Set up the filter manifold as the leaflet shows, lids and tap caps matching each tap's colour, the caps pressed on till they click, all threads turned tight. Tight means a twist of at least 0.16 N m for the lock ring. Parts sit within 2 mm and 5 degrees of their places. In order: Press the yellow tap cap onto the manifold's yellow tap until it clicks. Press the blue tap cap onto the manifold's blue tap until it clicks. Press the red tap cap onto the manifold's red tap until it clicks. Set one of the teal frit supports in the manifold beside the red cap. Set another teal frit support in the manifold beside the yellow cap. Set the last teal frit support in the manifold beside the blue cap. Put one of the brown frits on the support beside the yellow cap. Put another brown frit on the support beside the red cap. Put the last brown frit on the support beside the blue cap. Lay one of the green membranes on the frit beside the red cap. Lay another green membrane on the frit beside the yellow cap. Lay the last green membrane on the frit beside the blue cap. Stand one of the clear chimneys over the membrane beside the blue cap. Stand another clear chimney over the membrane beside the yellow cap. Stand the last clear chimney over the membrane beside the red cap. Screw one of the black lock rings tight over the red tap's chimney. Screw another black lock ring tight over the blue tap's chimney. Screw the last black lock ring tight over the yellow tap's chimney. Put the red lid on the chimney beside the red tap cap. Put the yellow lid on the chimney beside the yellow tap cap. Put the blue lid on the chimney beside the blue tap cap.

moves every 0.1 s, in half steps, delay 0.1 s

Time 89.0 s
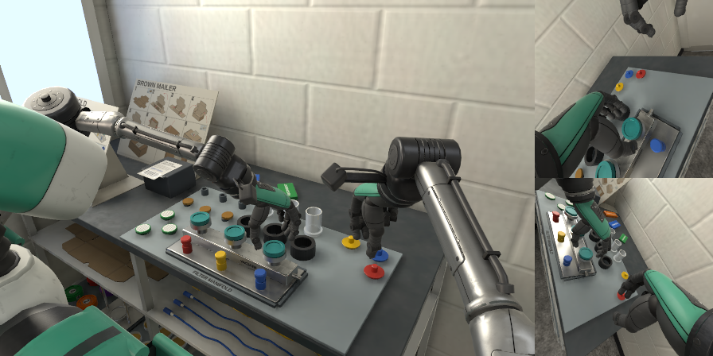C527 R534595376500600499491501600034t515522624i524571626m506572625r490540566l478539560e531569272 L497612407500600502410501457057t515490624i521417625m504417625r488417622l472415610e395554424

L500482500
hold
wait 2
Lt500502501i499496501m500505498r500501499
Lt500509501i497489501m500518489r500515495l501504500
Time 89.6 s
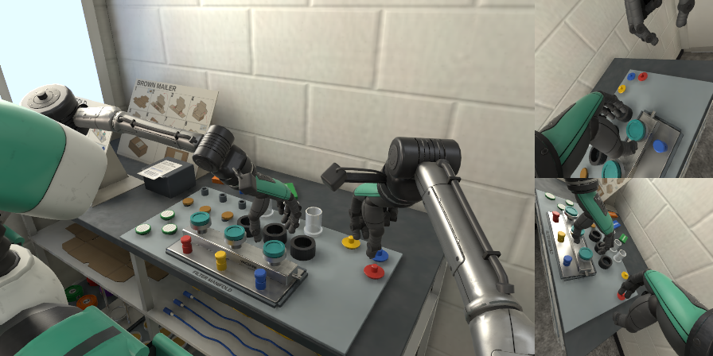C527 R534595376500600499491501600034t515522624i524571626m506572625r490540566l478539560e531569272 L497609407500600502410501457057t515490624i521417625m504417625r488417622l472415610e395553423

Lt500517500i495483500m501532472r501535478l504528494
Lt500519498i495485498m502533461r502539459l507544475
Lt500514498i497488498m501520462r502527455l505539455
Lm500508478r501510470l502518459
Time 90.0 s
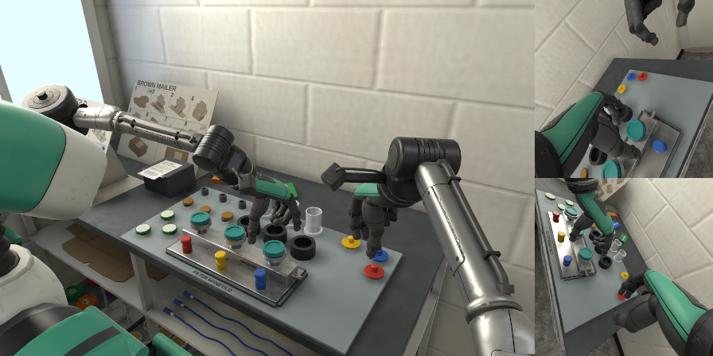C527 R534595376500600499491501600034t515522624i524571626m506572625r490540566l478539560e531569272 L497609407500600502410501457065t515505625i518401626m505449599r489451600l476443603e395553423

Lm501502493l500503477
Lm501500496
Lr501500498l501500498
Lt500497501i499503501r500499496l501499497
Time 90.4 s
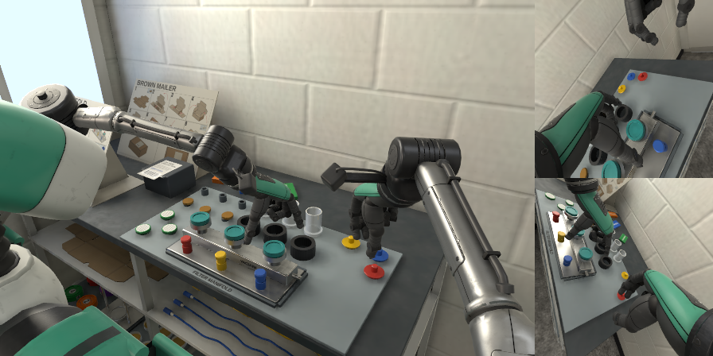C527 R534595376500600499491501600034t515522624i524571626m506572625r490540566l478539560e531569272 L497609407500600502410501457071t515512623i516395624m506457577r490461570l478462563e395553423

L495496510t500490502i499512502
L485492526t500485501i499517499
L473492548i500513497e464502511
L460498572t500492497i500510490e449508516
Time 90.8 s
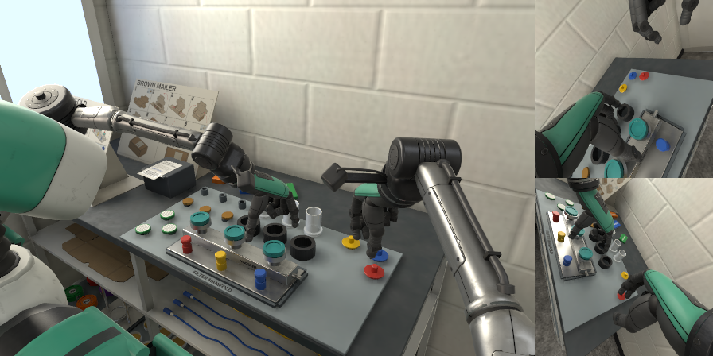C527 R535595376500600499491501600034t515522624i524571626m506572625r490540566l478539560e531569272 L496608410500600502410501457056t515503625i515406626m507456574r490460567l479461560e393553424

L452502589t500492492i501510484e439518519
L449510596t501488483i501511486e436524519
L449514596i501503493e441528516
L449518596t500494492e445524511
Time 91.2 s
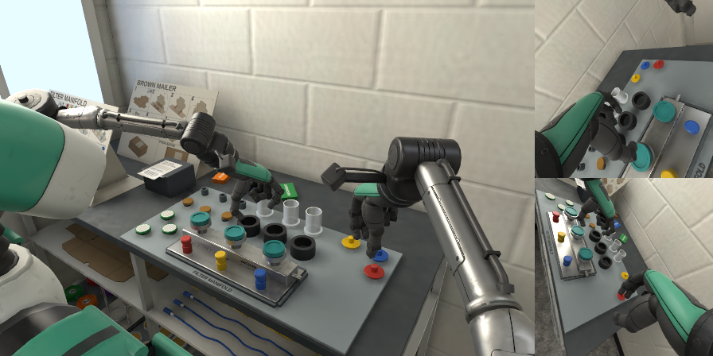C527 R534595376500600499491501600034t515522624i524571626m506572625r490540566l478539560e531569272 L487608427500600502410501457035t516489617i516422610m507456574r490460566l479461560e380556428

L449524596t499499500i501503499r500500499l500500499
L449526596t500499498i500502499l500500499
L450536590t500500499i500501500
L454544588t501496497i500502499m500500499r500499499l500500499
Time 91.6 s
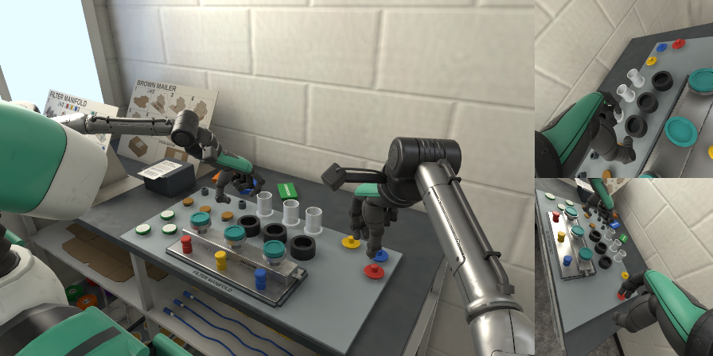C527 R534595376500600499491501600034t515522624i524571626m506572625r490540566l478539560e531570272 L476613448500600501410501457028t516484609i517424607m507456574r490460566l479461559e369562430

L460554575t500500499i500501500m499500500r500500501l500500501e476526503
L470558554t500498499i500503499r500499500l501500500
L482550532i500499501m500500501r500500501l500500501
L492536514t500499500i500499500
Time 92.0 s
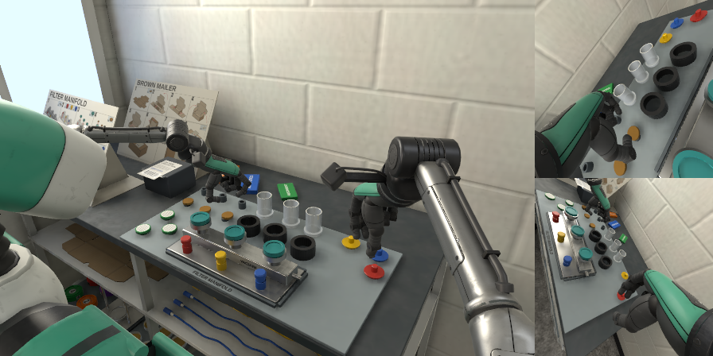C527 R534595376500600499491501600034t515522624i524571626m506572625r490540566l478539560e531569272 L467624463500600501410500457026t516482607i516426607m506456574r490460566l479461559e364569431

L498518504
hold
hold
Ll501500500
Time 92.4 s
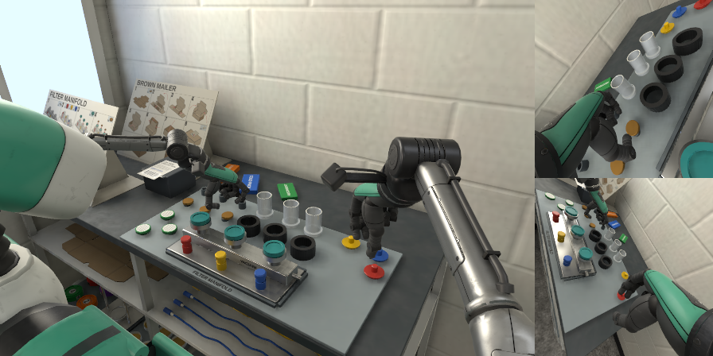C527 R534595376500600499491501600034t515522624i524571626m506572625r490540566l478539560e531569272 L466630465500600502410500457025t516481607i516425607m506456574r490460566l478461560e364571431

hold
L499502498
L496508498
L496516498
L497522499
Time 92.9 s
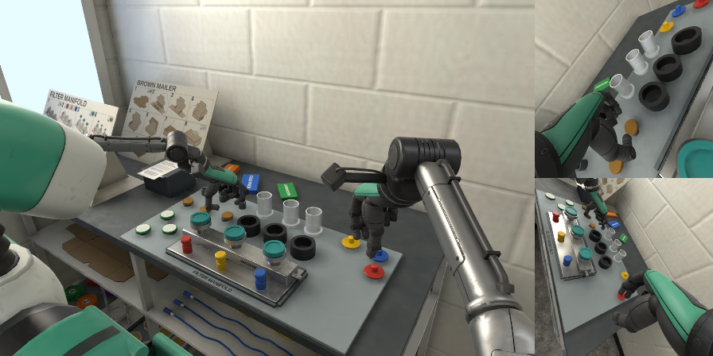C527 R534595376500600499491501600034t515522624i524571626m506572625r490540566l478539560e531569272 L466631465500600502410500457025t516481607i516425607m506456574r490460566l479461560e364571431

L498524501
L500522500
L499520498
hold
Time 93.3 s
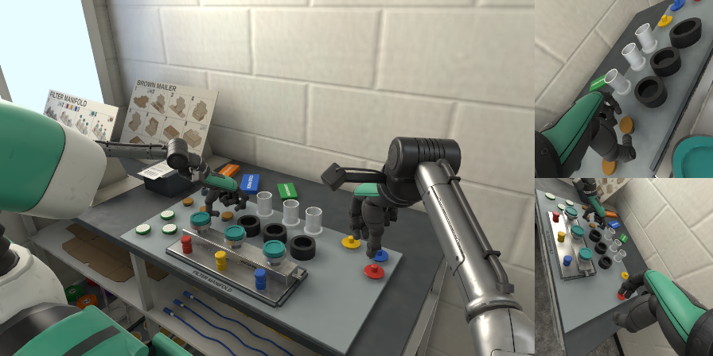C527 R534595376500600499491501600034t515522624i524571626m506572625r490540566l478539560e531569272 L465636465500600502410500457025t516481607i516425607m506456574r490460566l479461560e364573432

L500502500
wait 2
Lt500497500i500503500
Lt501495500i501505500
Lt501496500
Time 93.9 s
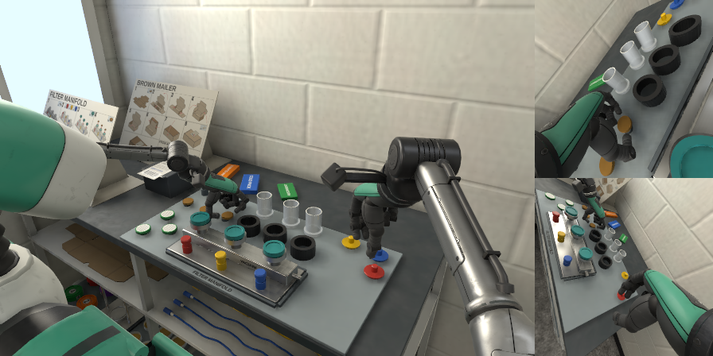C527 R534595376500600499491501600034t515522624i524571626m506572625r490540566l478539560e531569272 L465637465500600502410500457023t516480607i516426607m506456574r490460566l479461560e364574432

Li501505501
Lt500499500i500505501
Li500505500
Lt500497500i500505500
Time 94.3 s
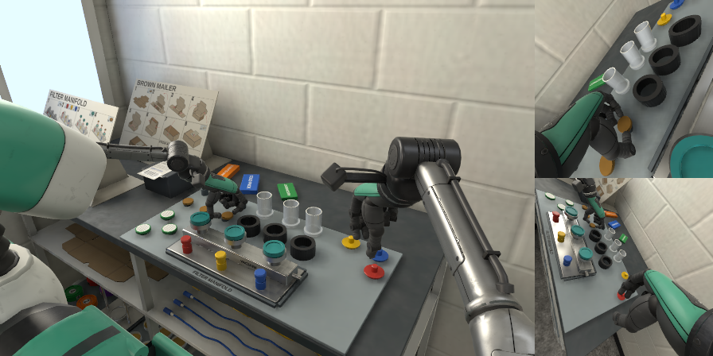C527 R534595376500600499491501600034t515522624i524571626m506572625r490540566l478539560e531569272 L465637465500600502410500457017t517476607i517432608m506456574r490460566l479461560e364574432

Lt501496500i501505500
Lt500500499i500501499
Lt500498499i501503498m500500498r500500498l500500499
L498498501t500496498i501504497m500500497r500500497l500500497
L500482500i501505498m500500497
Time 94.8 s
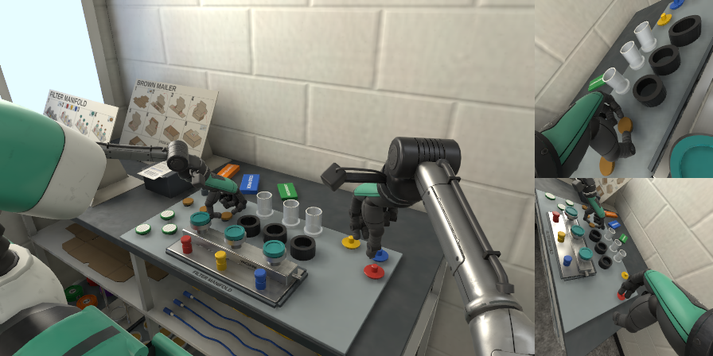C527 R534595376500600499491501600034t515522624i524571626m506572625r490540566l478539560e531569272 L465637465500600502410500457016t517476607i517434608m506456574r490460566l479461559e364574432

L501464494m500500497r500500497l501500497
L504440476m500500497r500500497l501499498e494470494
L509424454m500500497l501499498
L515422427m500500497r500500497l500500498
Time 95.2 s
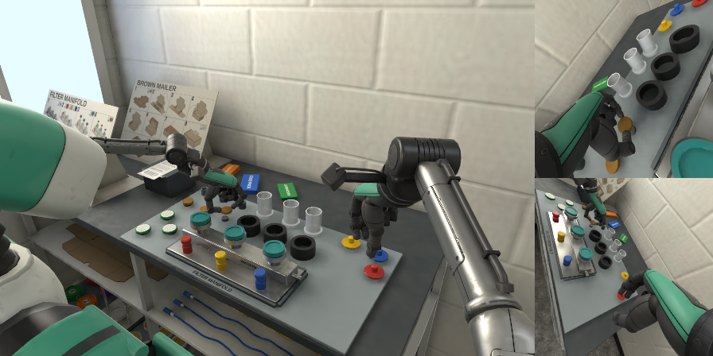C527 R534595376500600499491501600034t515522624i524571626m506572625r490540566l478539560e531569272 L466630463500600502410501457015t517475607i518433608m506456570r490460562l479460556e363571431

L519436406
L523450394m500500497r500499498l500500498
L524464388e519464493
L523478391498500501500
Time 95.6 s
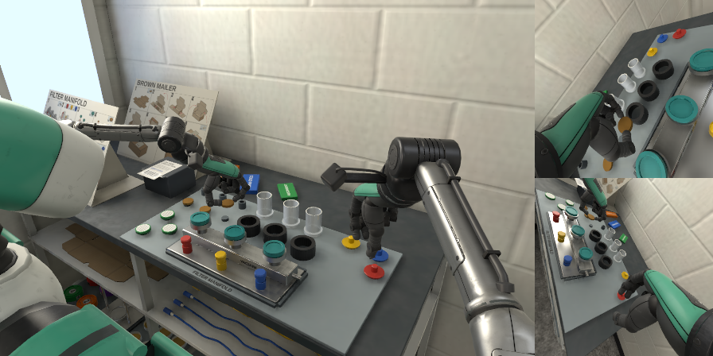C527 R534596376500600499491501600034t515522624i524571626m506572625r490540566l478539560e531569272 L469617448500600502410501456015t517475607i518433608m506456567r490460560l479460554e363564430

L519492403m500499499r500499499l500499499
L515506429
L508518460
L502514485r500499499
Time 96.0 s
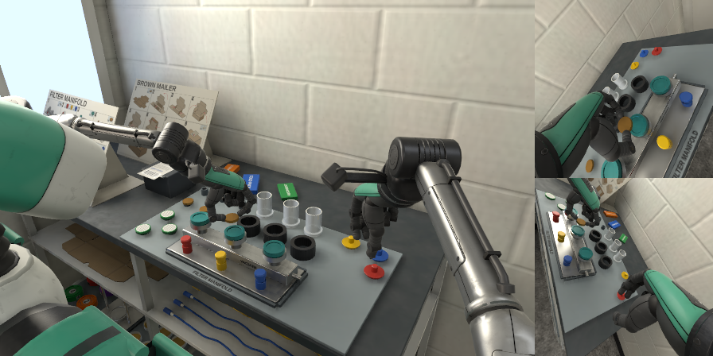C527 R534595376500600499491501600034t515522624i524571626m506572625r490540566l478539560e531569272 L474614424500600502410501456015t517475607i518433608m506455565r490459558l478459552e369559429

hold
hold
L500500500
L503504501501500502500
L506508501
